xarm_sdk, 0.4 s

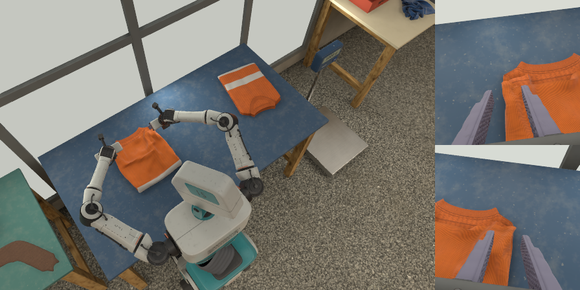R 705 -108 103, 53 16 -83, 10 -99 -12, 45. L 698 162 102, 54 -13 -83, -5 -99 12, 47. Base. Camera -295 249 1684, 38 -31 -87, -60 -80 3
right.set_servo_cartesian([704.7, -108.1, 102.8, -171.6, -33.0, 1.3])
right.set_gripper_position(296)
left.set_servo_cartesian([697.9, 162.0, 102.0, 171.9, -32.7, 1.3])
left.set_gripper_position(310)
base.move(0.0, 0.0, 0.0)

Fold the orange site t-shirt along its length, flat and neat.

right.set_servo_cartesian([721.6, -102.3, 73.9, -171.0, -32.5, 1.4])
left.set_servo_cartesian([714.0, 158.1, 73.8, 171.1, -32.6, 1.5])
base.move(-0.3, 0.0, 0.0)
